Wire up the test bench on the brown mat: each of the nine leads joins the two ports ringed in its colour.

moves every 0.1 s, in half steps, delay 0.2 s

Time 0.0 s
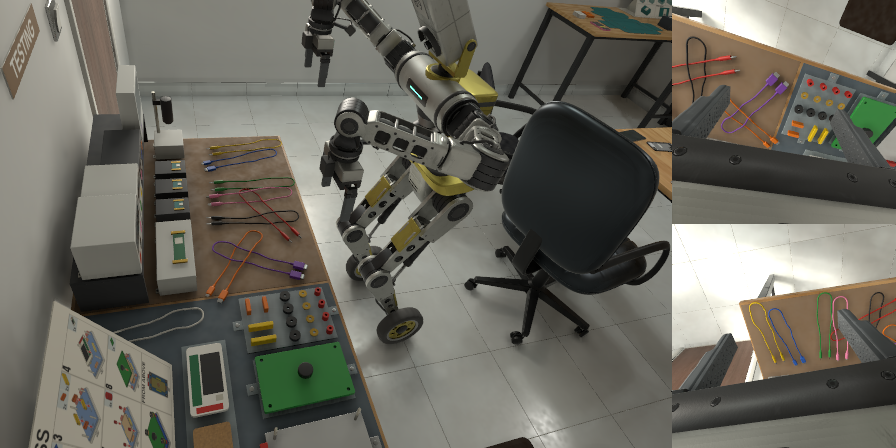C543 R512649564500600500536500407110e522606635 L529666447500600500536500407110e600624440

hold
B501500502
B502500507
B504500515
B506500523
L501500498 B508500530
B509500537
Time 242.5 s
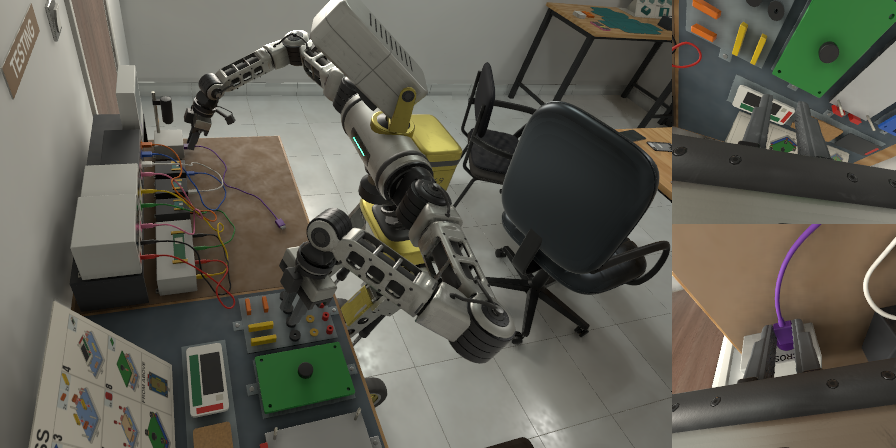C543 R420719556467594490529500404019e497643595 L510682379478597486554500416026e584642353

hold
R500502500500500500512
hold
hold
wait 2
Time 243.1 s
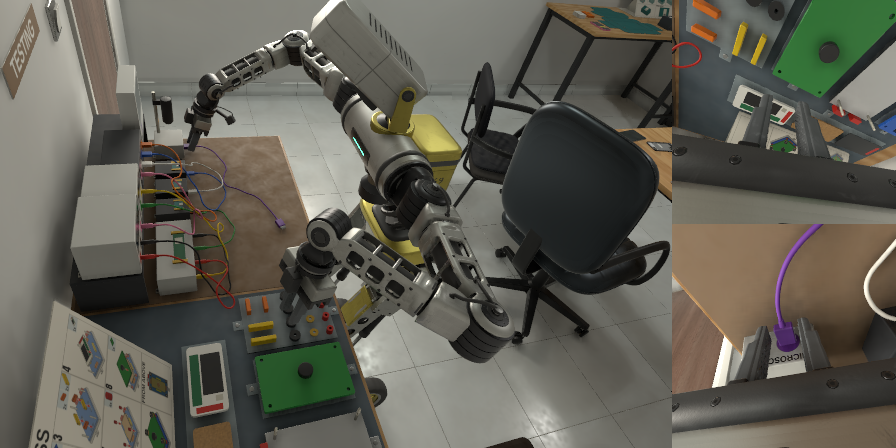C543 R420719556467594490528500404031e497643595 L509682379478597486554500416026e584642353

hold
R504484502
R510468504500504500500
R512452506500516500500
R512442504500530500500
R506436502500546500500
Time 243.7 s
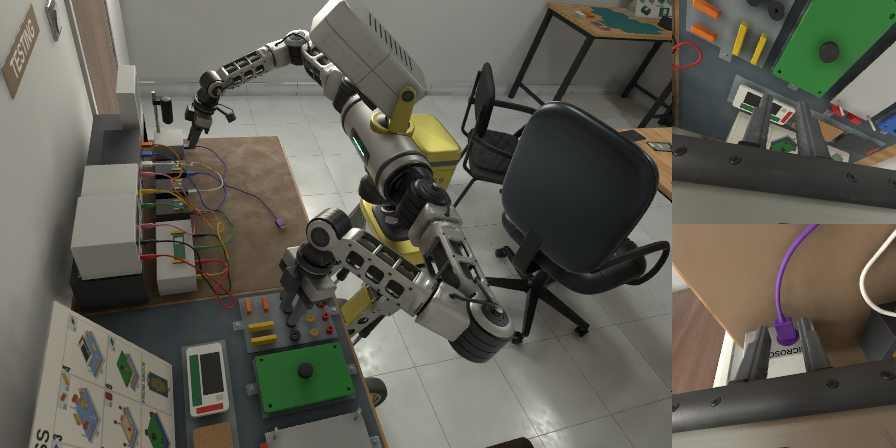C543 R421716556467594491527500404031e499643596 L509682379478597486554500416026e584642353

R502438500500558500500
R502440498500564500500
R504444496500566500500
R510454490500566500500
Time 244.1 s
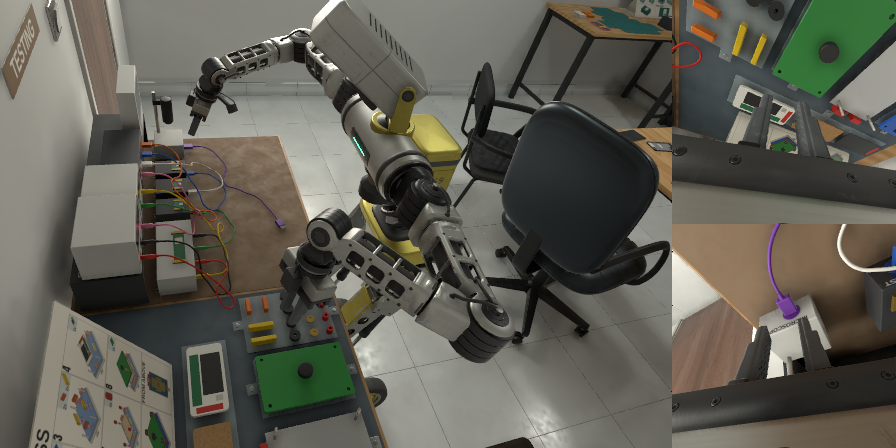C543 R422703557465594501497500400031e500641597 L510682379478597486554500416026e584642353

R519466481500566500500e471474477
R527480473500568500500
R535492467500568500500
R541506462500566500500
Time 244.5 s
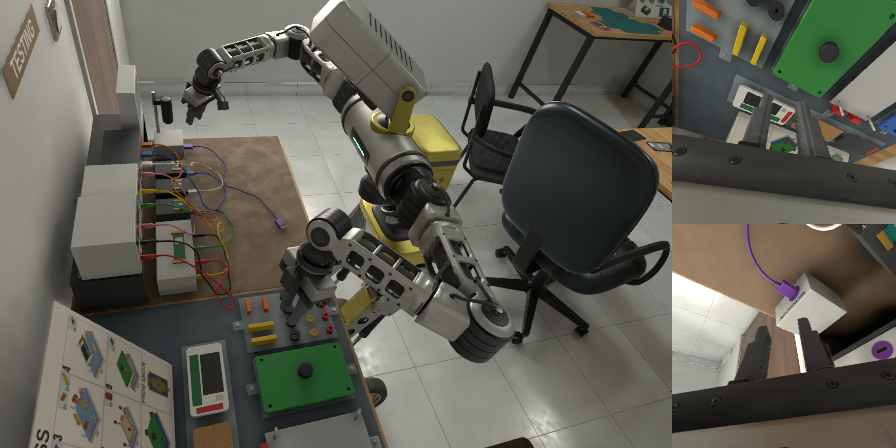C543 R425693554470594517451500413031e495637593 L509682379478597486554500416026e584642353

R542512460500564500500
R544514458500564500500
R544512456500564500500
R544514456500566500500
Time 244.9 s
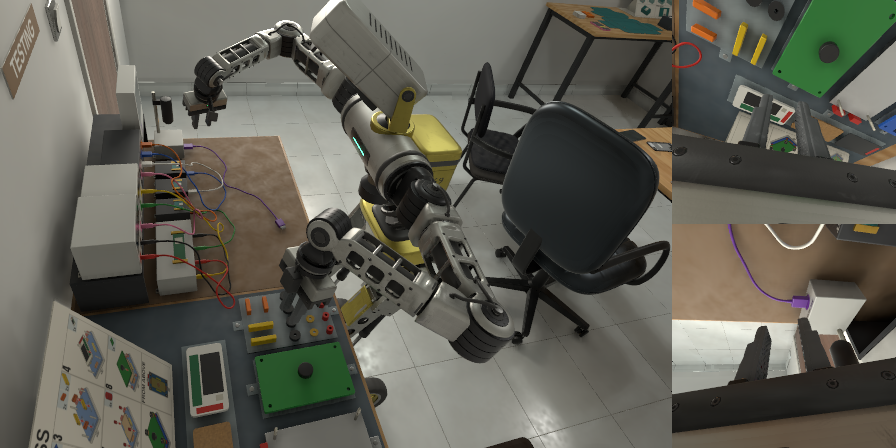C543 R433693547481594529416500446031e488634587 L509682379478597486554500416026e584642353

R544514458500566500500e471490463
R544512458500564500500
R544512458500564500500
R544514458500564500500
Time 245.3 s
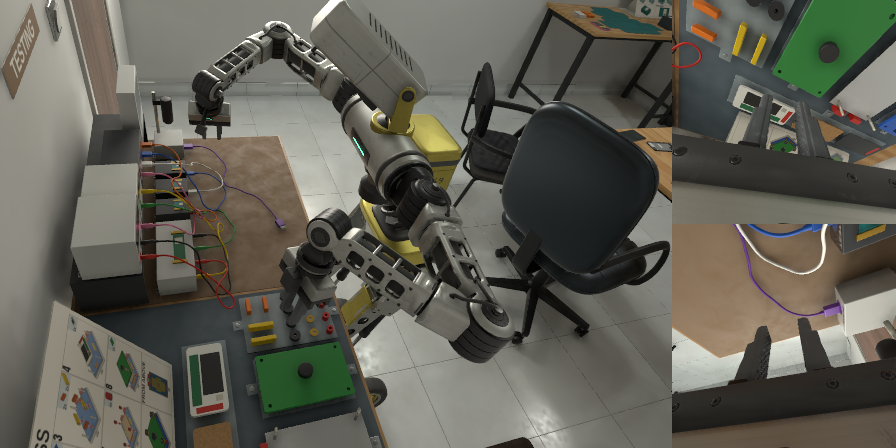C543 R442696538496594535400500490031e481633579 L509682379478597486554500416026e584642353

R544514458500564500500
R544512456500564500500
R544512456500564500500
R544512458500564500500
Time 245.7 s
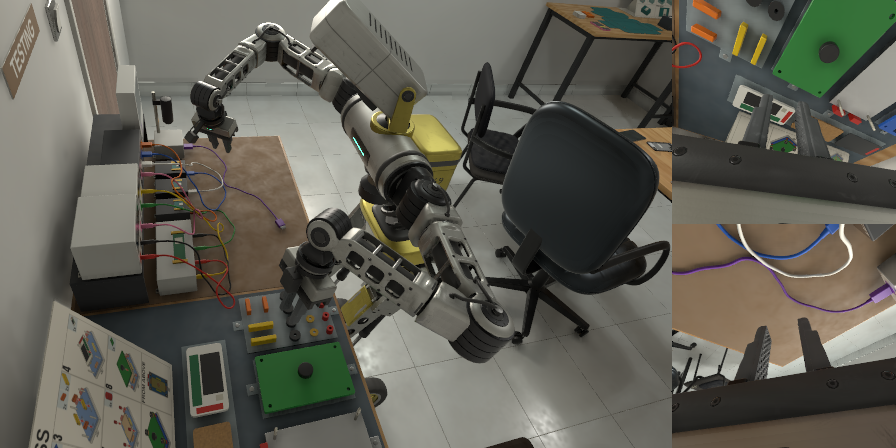C543 R453699527515593533409500541031e476634573 L509682379478597486554500416026e584642353

R544514458500564498500e494504490
R544514456500564498500e496498492
R544512456500564500500e500504502
R544512458500564500500e502508506
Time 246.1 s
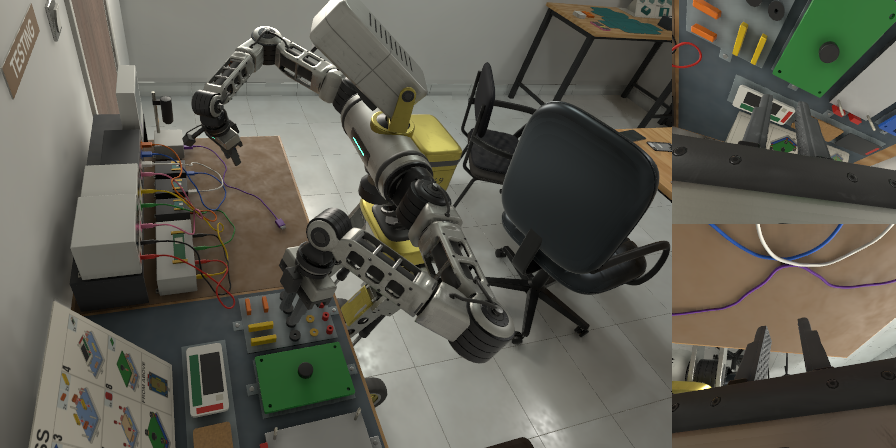C543 R461701520527593524433500574031e475635571 L509682379478597486554500416026e584642353

R542512458500564500500e504506510
R544514458500564500500e504508508
R544514458500564500500e506506512
R544512458500564498500
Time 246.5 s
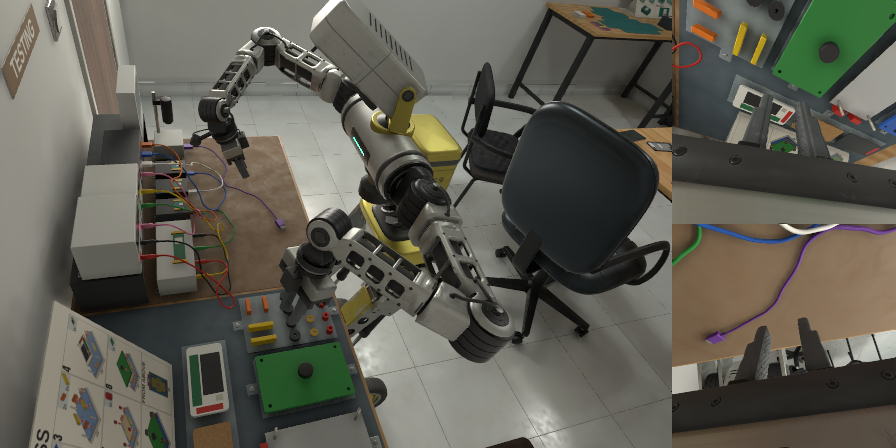C543 R471704510535593509474500597031e475636571 L509682379478597486554500416026e584642353

R544512458500564498500
R544512458500564500500
R544512458500566500500
R544512458500566500500
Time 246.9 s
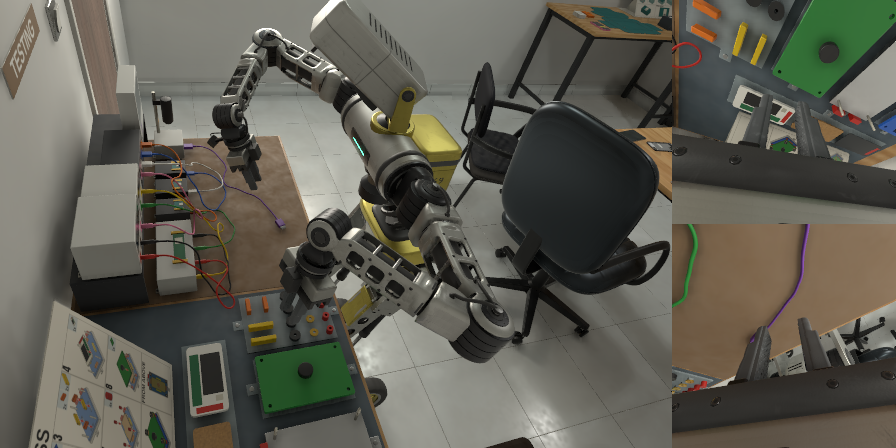C543 R480707501536593493520500598031e477637573 L510682379478597486554500416026e584642353

R544512458500564498500
R542512458500560498500e494498492
R539512462500556500500e489494484
R529508473500544500500e491498484
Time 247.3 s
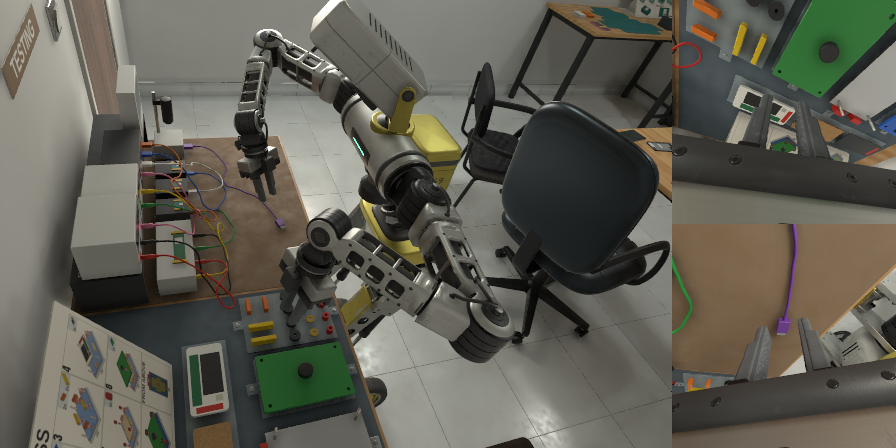C543 R490709492529593477563500578031e477638574 L510682379478597486554500416026e584642353

R519504481498528500500e494500488
R508502492500514500500
hold
hold
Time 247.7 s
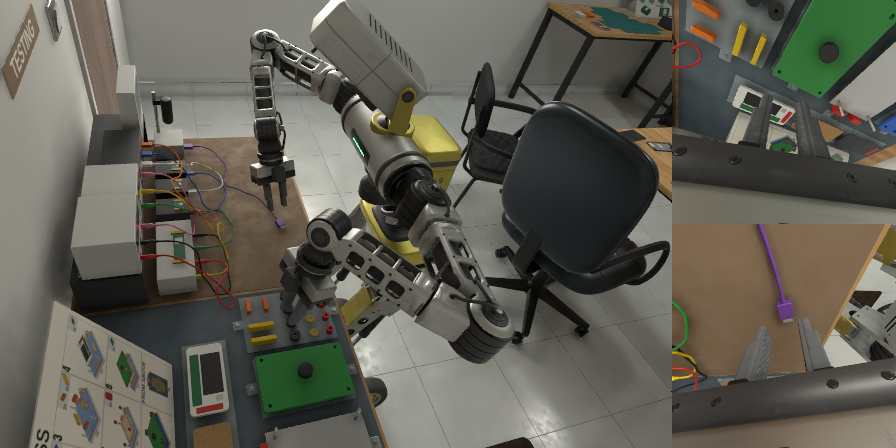C543 R496711486519593468585501553031e475637571 L509682379478597486554500416026e584642353

hold
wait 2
R504514496
R508528492498498498500
R510540492
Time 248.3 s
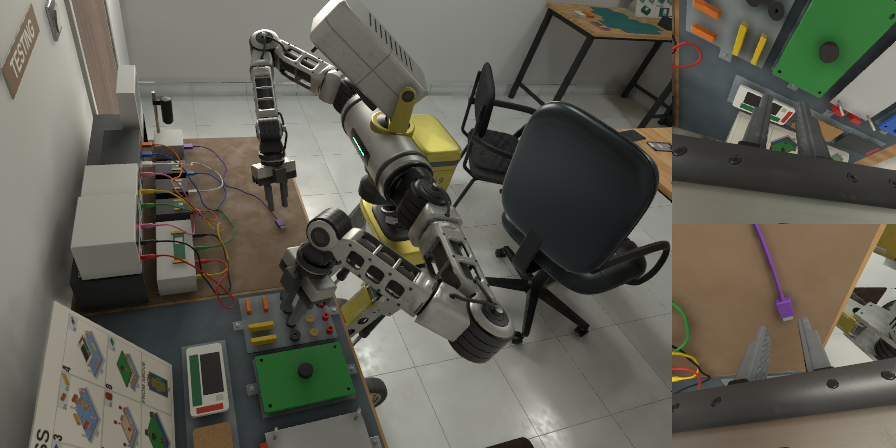C543 R496711486519593469585500553031e475637571 L509682379478597486554500416026e584642353

R510546492
R506542496
R502532498
R500516500
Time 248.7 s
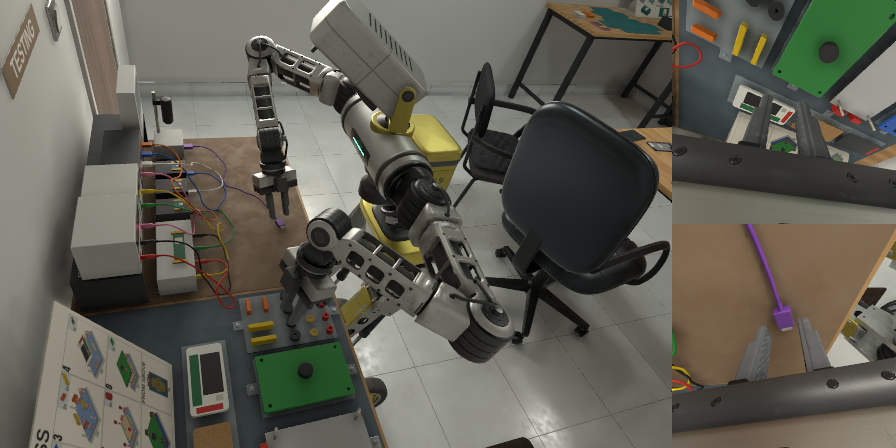C543 R498719484521593468584500554031e473642568 L510682379478597486554500416026e584642353

R500506500
hold
hold
R500500500500500500469
hold
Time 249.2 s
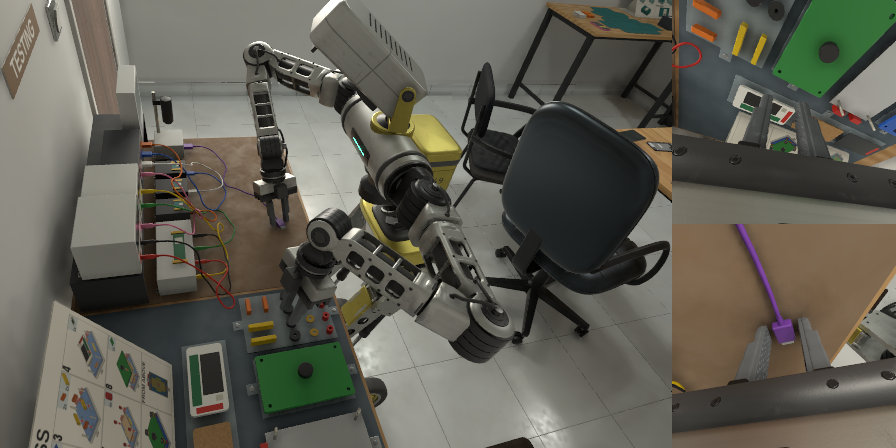C543 R498723484520593468584500554031e472645566 L509682379478597486554500416026e584642353

hold
hold
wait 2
R500482500500498500500e500484500 Le500500500
R500466502500496500500e504476504
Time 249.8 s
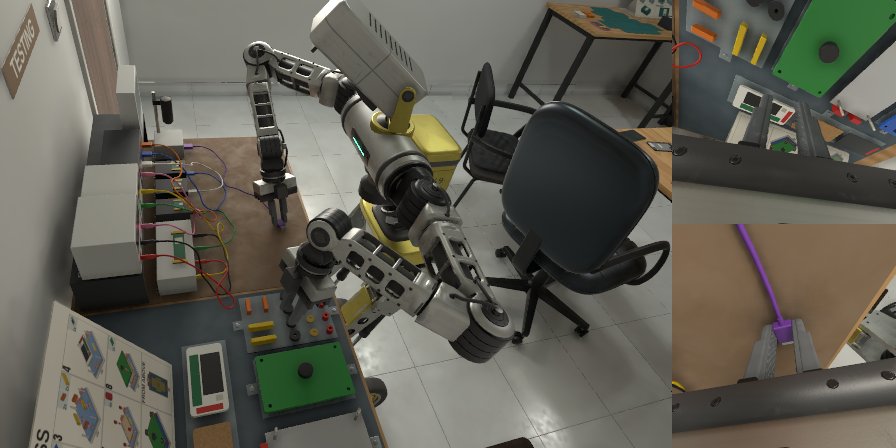C543 R498723484520593468584500554019e472645566 L509682379478597486554500416026e584642353

R502458512500484500500e508470512 L500500500
R507458522500468500500
R507458530500452500500
R509462538500440500500
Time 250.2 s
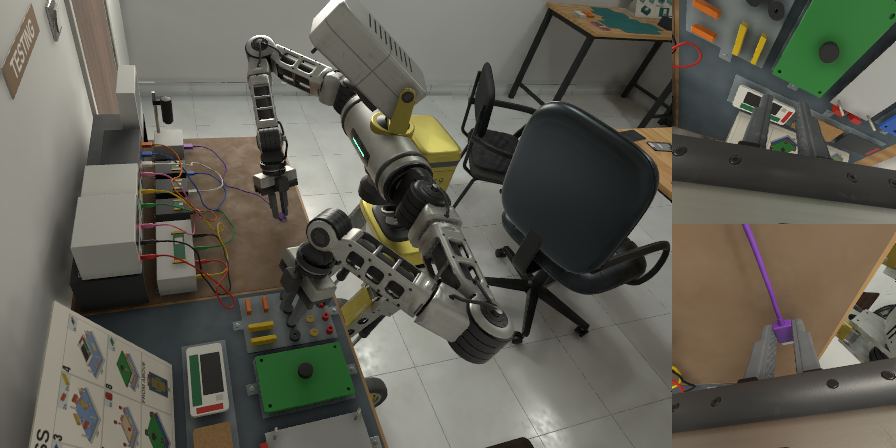C543 R499716486523593470580500560019e473640568 L509682379478597486554500416026e584642353

R510462542500436500500
R512462542500436500500
R510462542500434500500
R506464544502434500500
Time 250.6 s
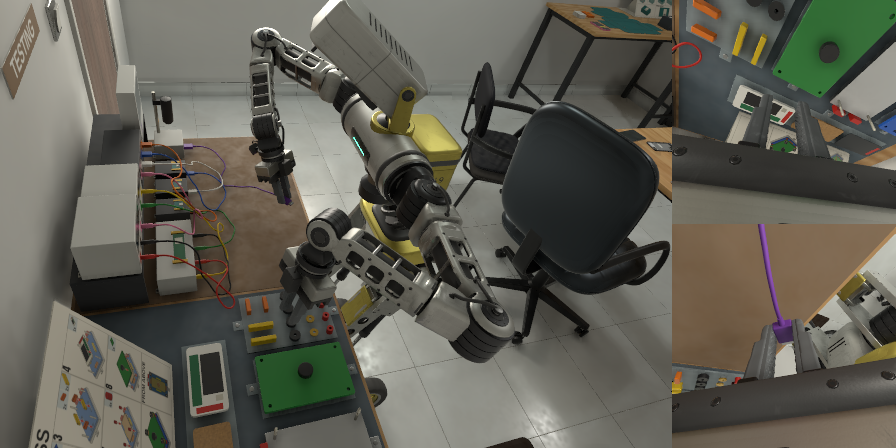C543 R501708494533593482548500588019e476636572 L509682379478597486554500416026e584642353

R498468546502434500500
R492472546500434500500
R484476549500436500500e506488504
R476480551500436500500e508488508
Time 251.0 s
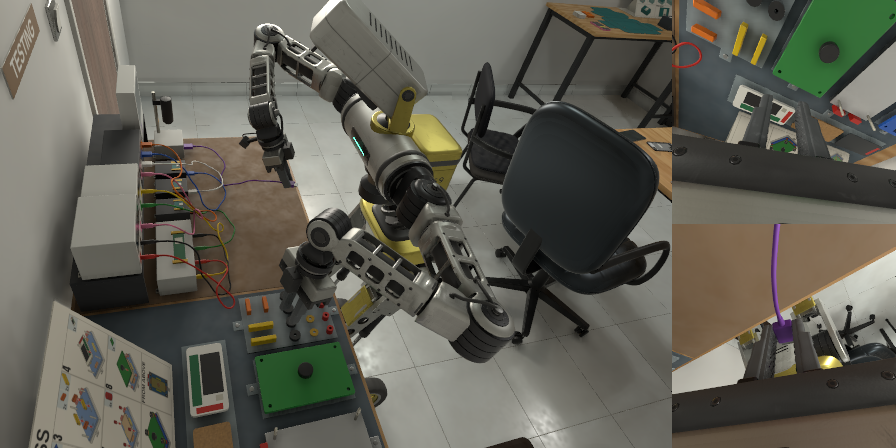C543 R501700503537593500501500600019e477634573 L509682379478597486554500416026e584642353

R470484553500436498500e511490514
R464486553500438500500
R462488554500438500500
R462488554500438500500
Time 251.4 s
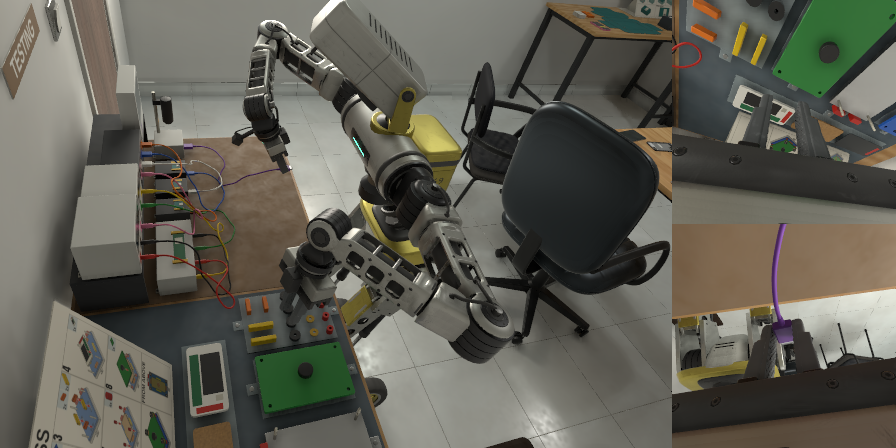C543 R496696514534593516456500590019e479632575 L509682379478597486554500416026e584642353

R462488554500438500500
R462488554500438500500
R460488550500436502500
R458490546500436502500
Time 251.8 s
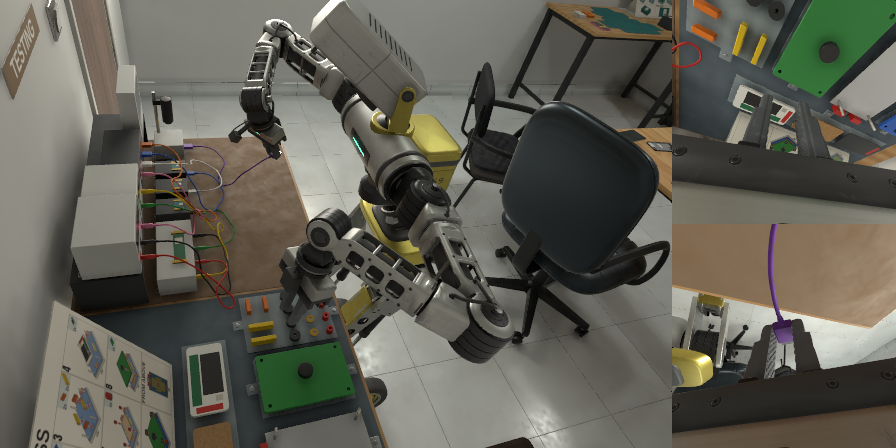C543 R487693527522593531418500557019e483632581 L509682379478597486554500416026e584642353

R454490542502436500500e519500519
R449492538502436500500e521500521
R445494532500436500500e523504523
R443496528500438500500e523508523
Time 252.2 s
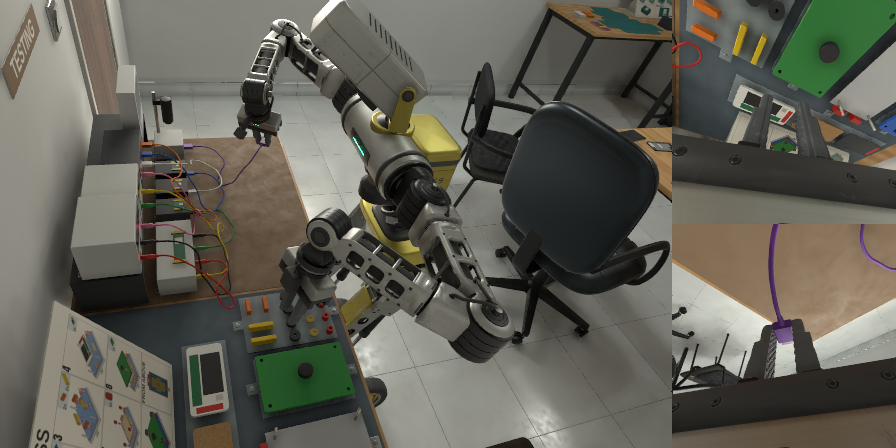C543 R478691535507593537402500520019e487633585 L509682379478597486554500416026e584642353

R441496528500438500500
R441496526500436500500
R441496526500436500500
R441496526500436500500
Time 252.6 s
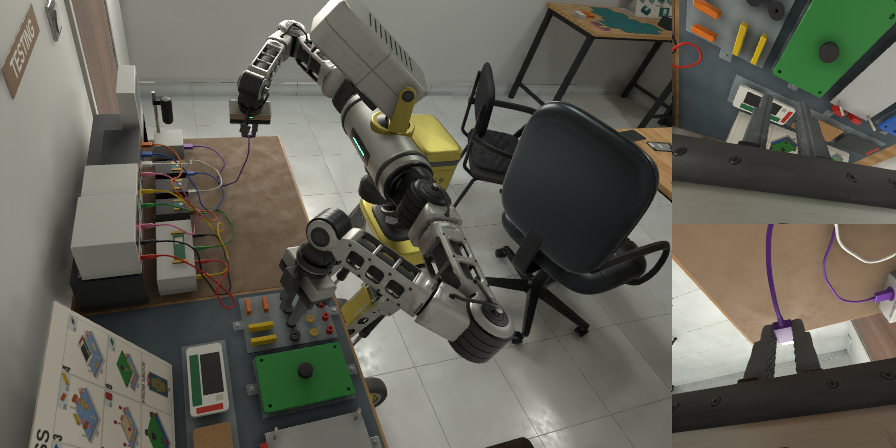C543 R466690541490593536403500474019e492635590 L509682379478597486554500416026e584642353

R441496526500436500500
R441496524500436500500
R437496521500438500500
R432498513500440500500
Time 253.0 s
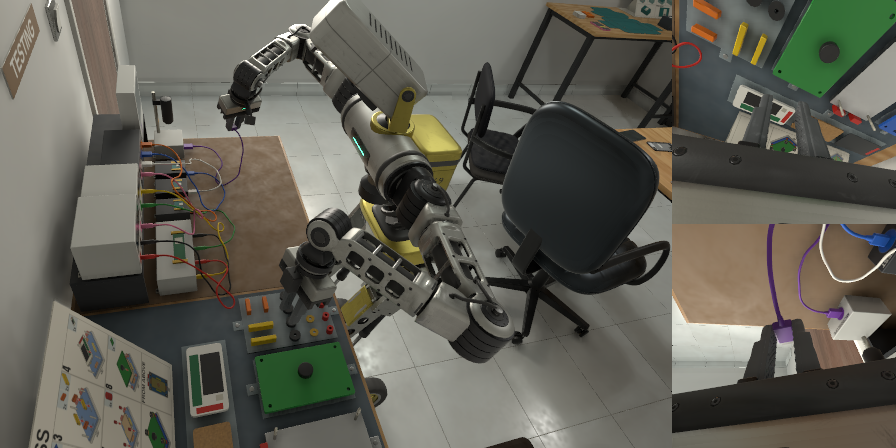C543 R454690547475593528425500434019e499638596 L509682379478597486554500416026e584642353

R428498503500440500500
R424498495500440502500
R419498485500444502500
R415500479500446500500e469478479
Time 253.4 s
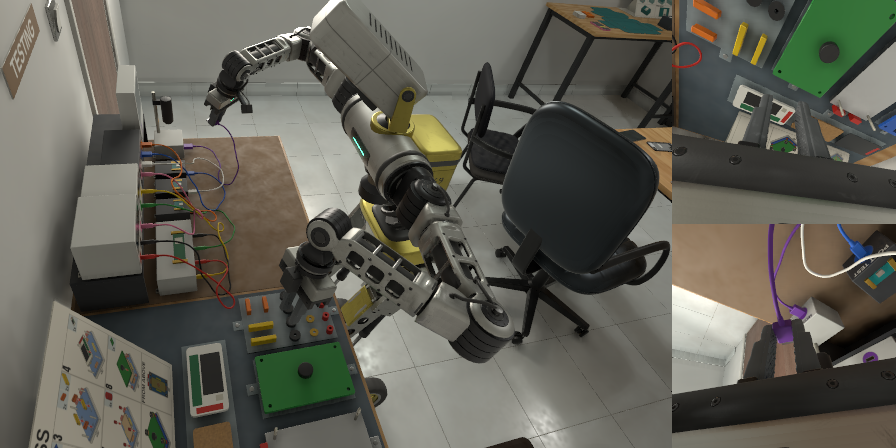C543 R439689549466593514461500408019e503640598 L509682379478597486554500416026e584642353

R415500475500446500500e461480474
R415498475500448502500e459484470
R417502475500450500500e455486464
R419504477500456500500
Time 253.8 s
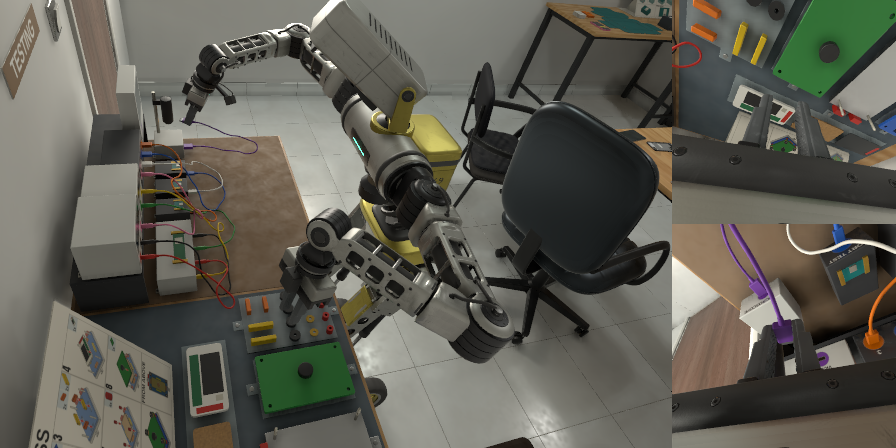C543 R419689544463593498504500400019e494637592 L509682379478597486554500416026e584642353

R429512479500468500500
R441518482500482502500
R453520486500492502500
R466518489
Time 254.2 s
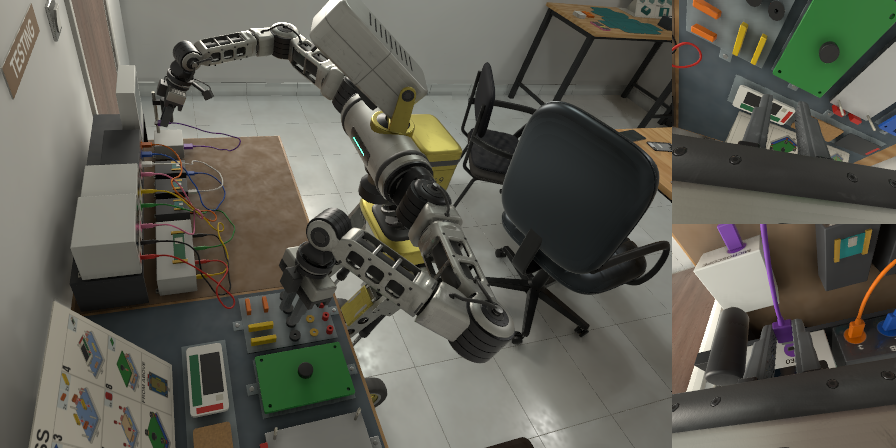C543 R405691540464593490527499404019e487635585 L509682379478597486554500416026e584642353

R482512493
hold
R500500500
hold
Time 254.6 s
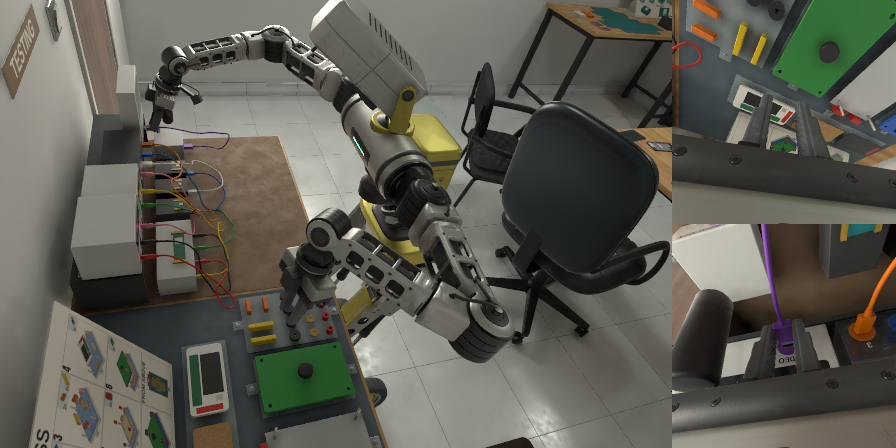C543 R399694538464593489529500404019e481636580 L509682379478597486554500416026e584642353

hold
R498500500
R494500500
R490502500
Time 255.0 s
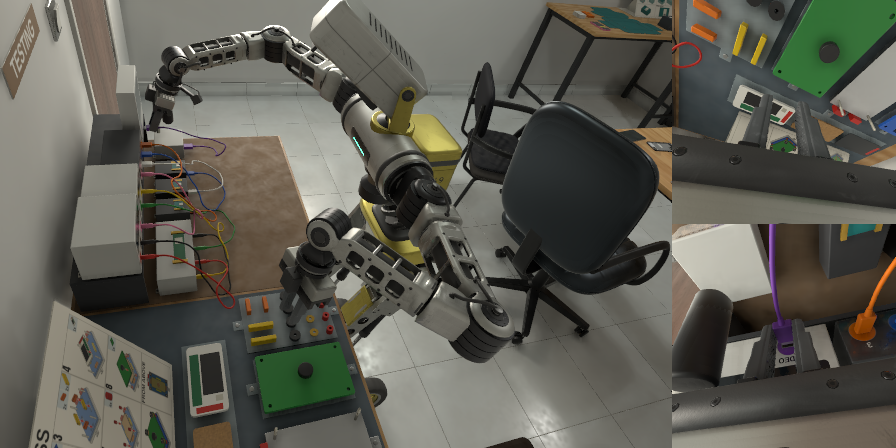C543 R399694538464593489529500404019e481636580 L509682379478597486554500416026e584642353

R490502498
R488502496
R484502497
R484502499
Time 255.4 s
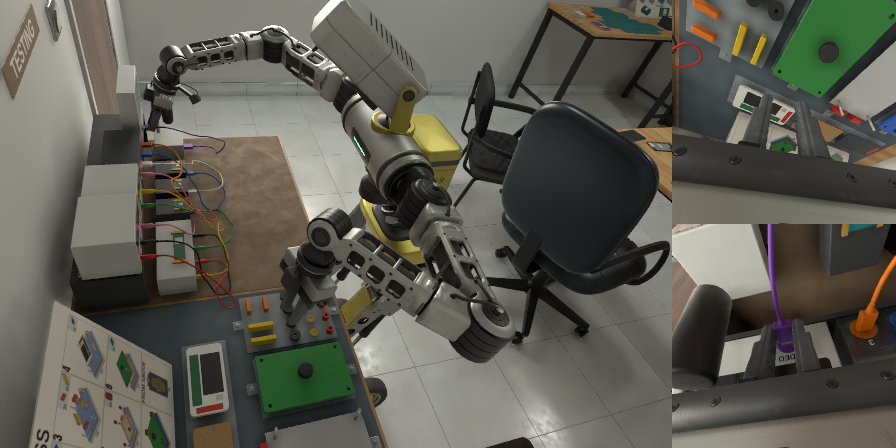C543 R397694538464593489529499404019e480636579 L510682379478597486554500416026e584642353

R482502497500502502500
R480502497
R480502497
R478502495
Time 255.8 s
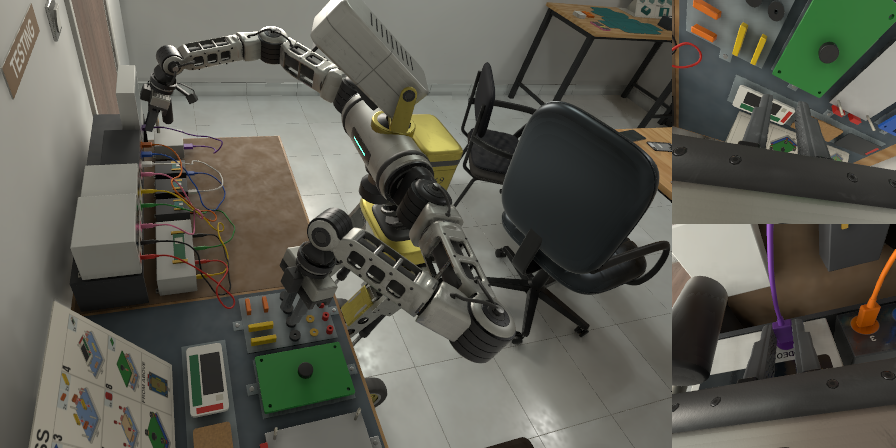C543 R396694538465593489528499404019e479636577 L510682379478597486554500416026e584642353

R474502495
R470502493
R496504500500500500500
hold
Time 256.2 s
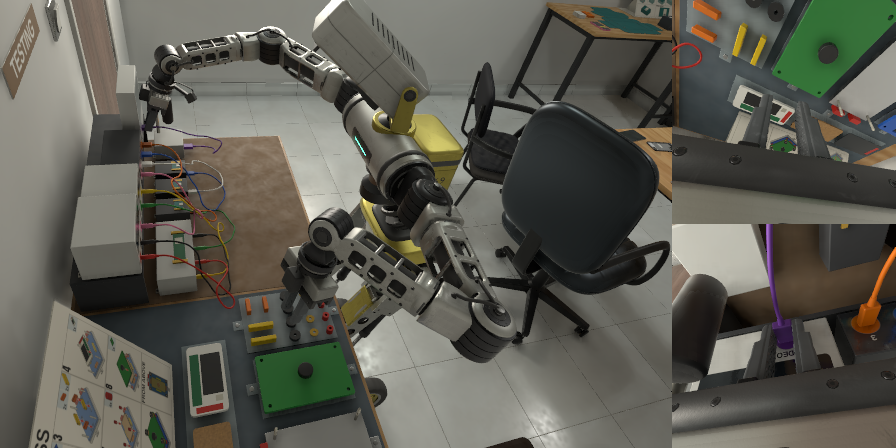C543 R396694538467594490528499404019e478636575 L510682380478597486554500416026e584642353

hold
hold
hold
hold
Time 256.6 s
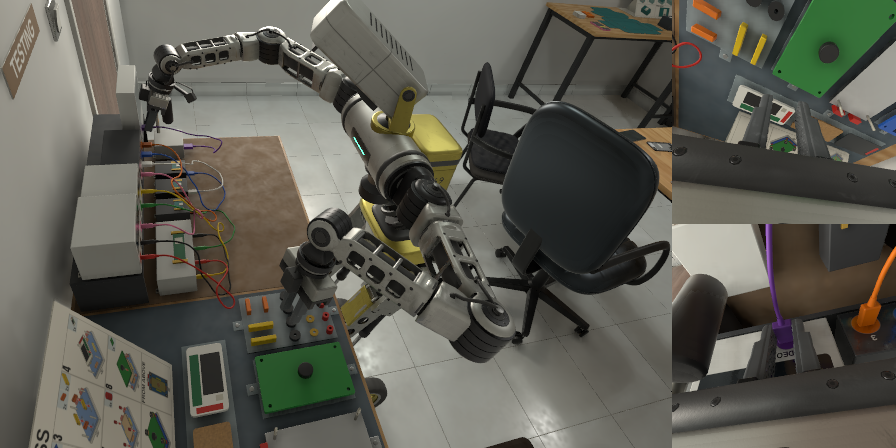C543 R396694538467594490528499404019e478636575 L510682379478597486554500416026e584642353

R498502500500500500500
hold
L498500500
hold
R500500500
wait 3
R500500500500500500512
hold
hold
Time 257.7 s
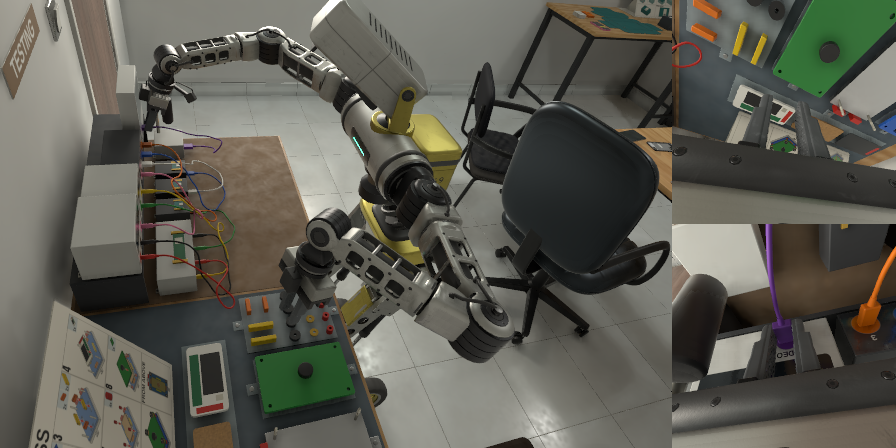C543 R396694538467594490528499404019e478636576 L509682379478597486554500416026e584642353

hold
R504488502
R508476504
R514468503
R520470501
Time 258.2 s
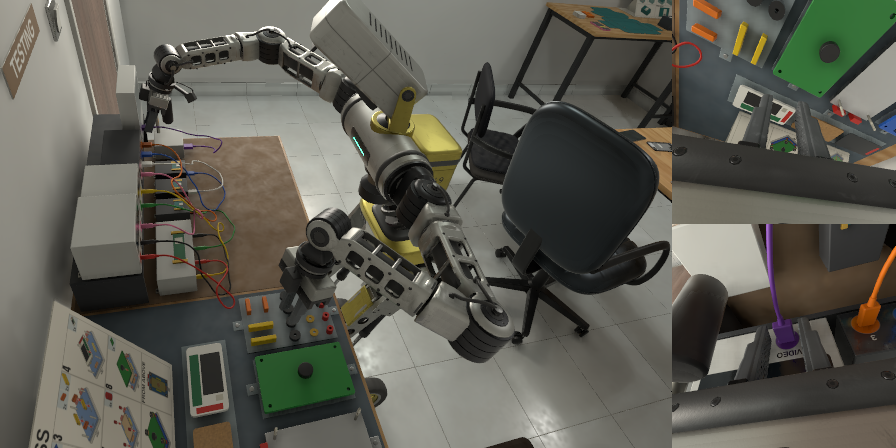C543 R396692538467594490528499404031e479635577 L509682379478597486554500416026e584642353

R538480497500504498500
R560490492500508498500
R587494485502510496500
R607492482502512494500
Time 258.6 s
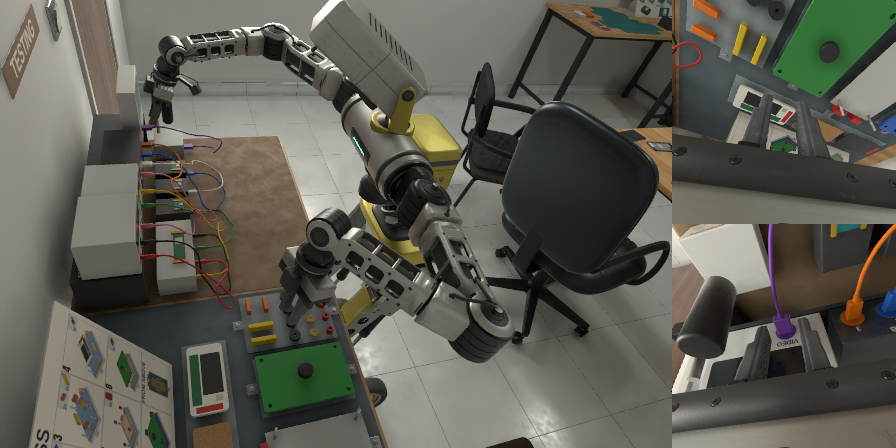C543 R401687538467594490527499404031e482634580 L509682379478597486554500416026e584642353

R617490479502512494500
R621490479502514494500
R621490477502514494500
R619490477500514494500
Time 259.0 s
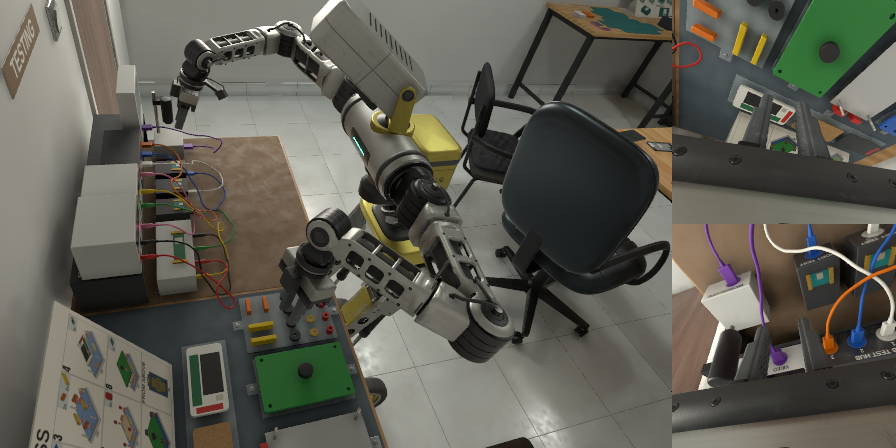C543 R422685534469595494519500402031e490635589 L509682379478597486554500416026e584642353

R615490479500512494500e529498519
R605492482500512494500
R580494487500510494500
R552498492
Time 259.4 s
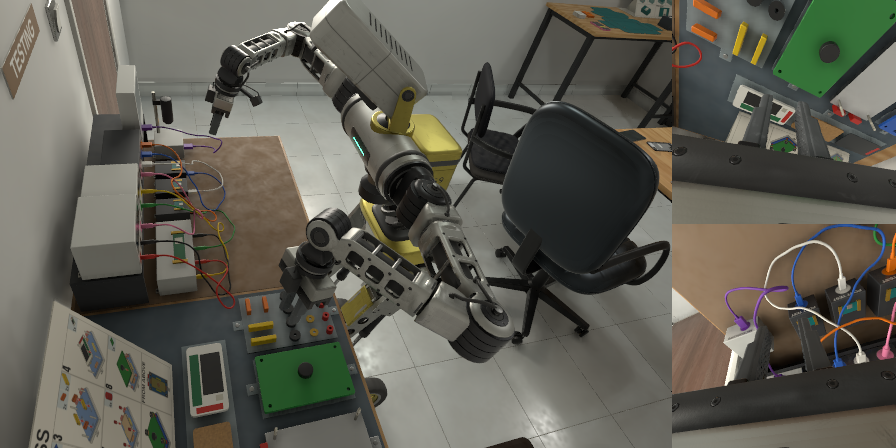C543 R447683530471596497509500400031e498636594 L509682379478597486554500416026e584642353

R524500495
R506500498500500498500
hold
hold
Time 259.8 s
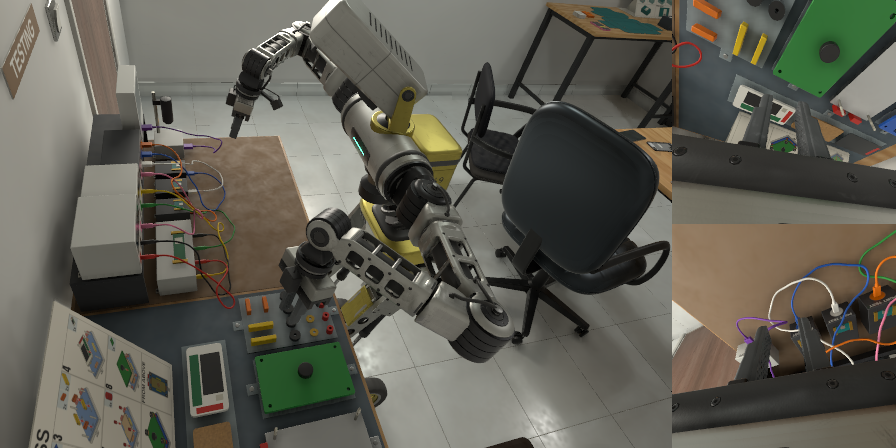C543 R459682528473596498505500400031e500636596 L509682379478597486554500416026e584642353

hold
hold
hold
hold
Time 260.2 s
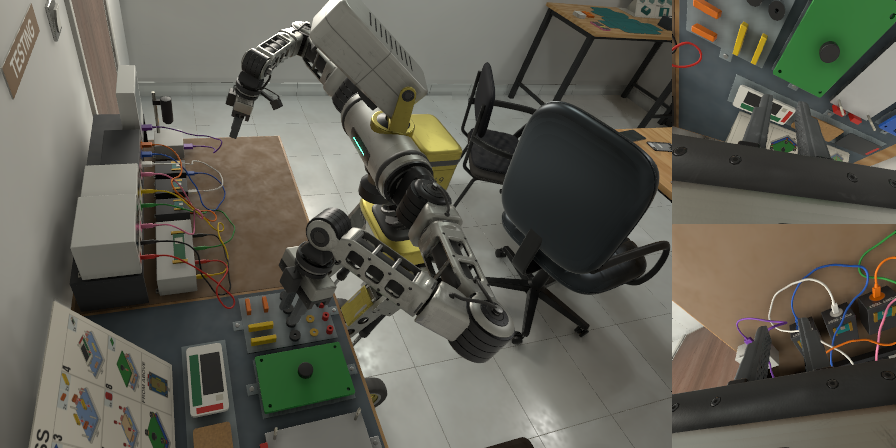C543 R459682528474597498505500400031e500636596 L509682379478597486554500416026e584642353

hold
hold
hold
hold
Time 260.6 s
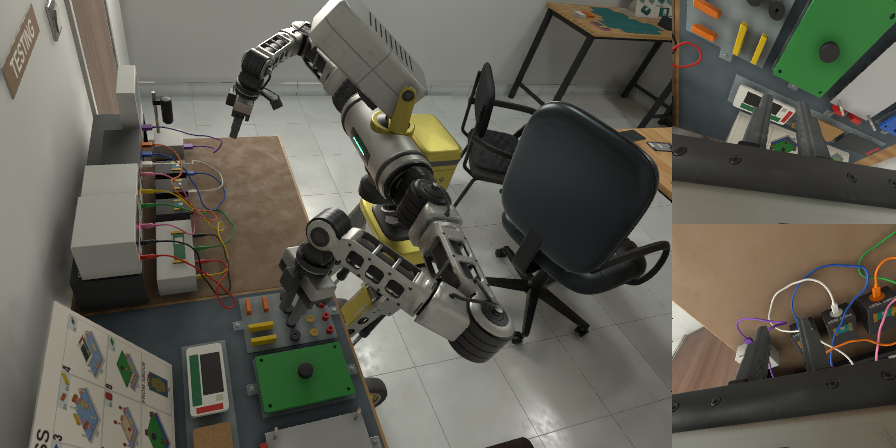C543 R459682528474597498505500400031e500636596 L509682379478597486554500416026e584642353

hold
hold
hold
hold
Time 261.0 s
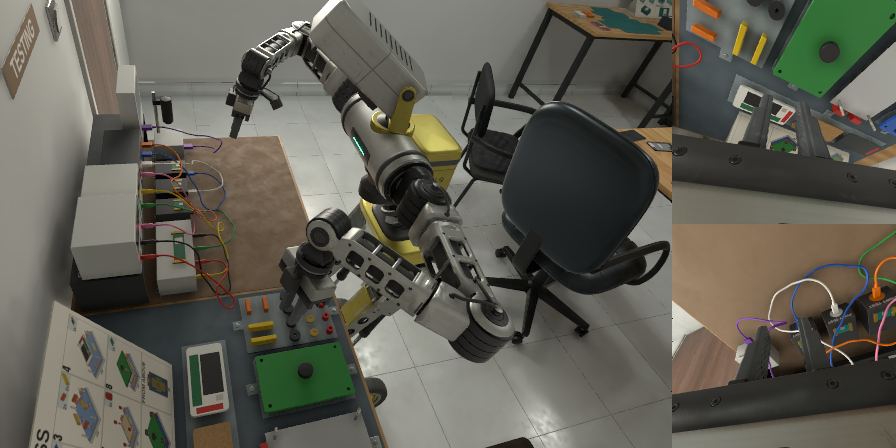C543 R459682528474597498505500400031e500636596 L509682379478597486554500416026e584642353

done
